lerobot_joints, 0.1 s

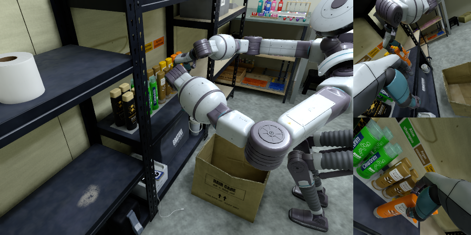R joints 125 16 -79 87 29 -99 55, 932 10 788, 16 -42 -89, 98 -1 18, 33, tips 21 31 153, 30 84 154, 6 84 154. L joints 110 65 -62 98 112 -64 -44, 778 295 758, 5 -14 -99, -35 92 -15, 74, tips 21 -11 153, 30 -105 155, 6 -105 155. Torso joints 166. Base. Camera 350 1212 1339, 38 -74 -55, -89 -46 0
{"right_j1.pos": 125.0, "right_j2.pos": 16.3, "right_j3.pos": -79.0, "right_j4.pos": 87.3, "right_j5.pos": 29.1, "right_j6.pos": -99.2, "right_j7.pos": 54.9, "right_grip.pos": 28, "right_thumb_x.pos": 21.5, "right_thumb_y.pos": 30.9, "right_thumb_z.pos": 153.0, "right_index_x.pos": 29.7, "right_index_y.pos": 84.0, "right_index_z.pos": 154.3, "right_middle_x.pos": 6.2, "right_middle_y.pos": 84.3, "right_middle_z.pos": 153.8, "left_j1.pos": 110.3, "left_j2.pos": 64.9, "left_j3.pos": -62.1, "left_j4.pos": 98.2, "left_j5.pos": 112.0, "left_j6.pos": -63.8, "left_j7.pos": -43.6, "left_grip.pos": 62, "left_thumb_x.pos": 21.1, "left_thumb_y.pos": -10.7, "left_thumb_z.pos": 153.3, "left_index_x.pos": 29.8, "left_index_y.pos": -105.1, "left_index_z.pos": 154.6, "left_middle_x.pos": 5.8, "left_middle_y.pos": -104.9, "left_middle_z.pos": 154.9, "t1.pos": 165.6, "forward.pos": 0.0, "left.pos": 0.0, "turn_left.pos": 0.0}

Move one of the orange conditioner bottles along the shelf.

{"right_j1.pos": 125.4, "right_j2.pos": 18.1, "right_j3.pos": -77.9, "right_j4.pos": 87.6, "right_j5.pos": 30.2, "right_j6.pos": -99.0, "right_j7.pos": 52.9, "right_grip.pos": 15, "right_thumb_x.pos": 24.5, "right_thumb_y.pos": 61.9, "right_thumb_z.pos": 143.0, "right_index_x.pos": 29.7, "right_index_y.pos": 63.0, "right_index_z.pos": 148.3, "right_middle_x.pos": 6.6, "right_middle_y.pos": 73.6, "right_middle_z.pos": 150.0, "left_j1.pos": 110.3, "left_j2.pos": 64.9, "left_j3.pos": -62.1, "left_j4.pos": 98.3, "left_j5.pos": 112.0, "left_j6.pos": -63.8, "left_j7.pos": -43.5, "left_grip.pos": 62, "left_thumb_x.pos": 21.2, "left_thumb_y.pos": -10.1, "left_thumb_z.pos": 153.3, "left_index_x.pos": 30.2, "left_index_y.pos": -104.7, "left_index_z.pos": 154.6, "left_middle_x.pos": 5.8, "left_middle_y.pos": -105.4, "left_middle_z.pos": 154.9, "t1.pos": 165.7, "forward.pos": -0.1, "left.pos": 0.0, "turn_left.pos": 0.0}
